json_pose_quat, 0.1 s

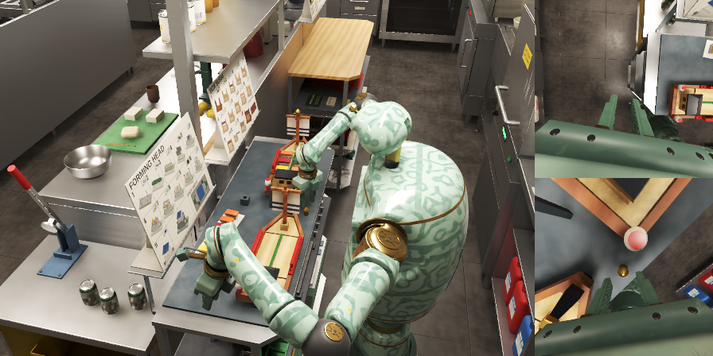R 329 -325 952, 0 0 -100, -58 -82 0, 42. L 424 398 1177, 25 -5 -97, -18 -98 0, 24. Base. Camera 69 1137 2081, 22 -79 -57, -97 -26 -2
{"right": {"position": [0.329, -0.325, 0.952], "rotation": [0.000, 0.953, -0.302, 0.000], "gripper": 0.042}, "left": {"position": [0.424, 0.398, 1.177], "rotation": [0.013, 0.988, -0.087, 0.128], "gripper": 0.024}, "base": [0.000, 0.000, 0.000]}

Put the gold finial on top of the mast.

{"right": {"rotation": [0.000, 0.953, -0.304, 0.001]}}
